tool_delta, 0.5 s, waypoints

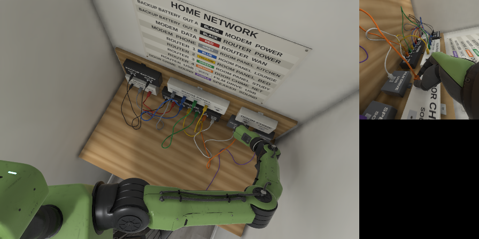R 282 1063 303, 26 76 60, -91 -2 42, 3, tips 16 35 124, 15 61 125, 7 45 62, -10 43 56. Base. Camera 2063, -1 95 31, 100 1 0

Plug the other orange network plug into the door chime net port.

R495501505503495500497t500514496i502485495m500500500 B500500500
